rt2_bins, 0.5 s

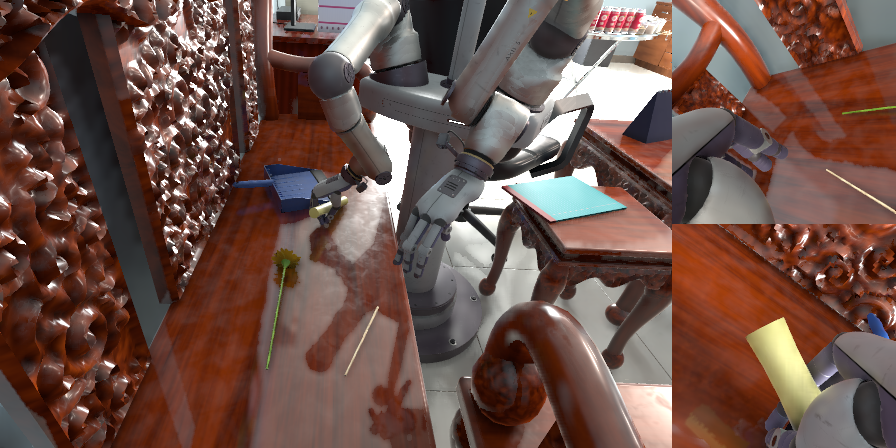R 273 -207 23, 1 -1 -100, 48 -88 1, 0, tips 17 48 135, 23 59 137, 5 57 136, -13 61 133. L 497 179 243, 0 0 -100, -98 22 0, 106, tips 17 12 136, 28 -115 137, 6 -116 138, -18 -116 134. Camera 1071 358 679, -69 -45 -57, -58 82 5

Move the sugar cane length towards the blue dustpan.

0 128 128 126 128 128 128 255 128 128 128 128 128 128 128 128 128 128 126 128 128 128 128 128 128 128 0 128 128 128 128 128 128 128 143 128 129 135 129
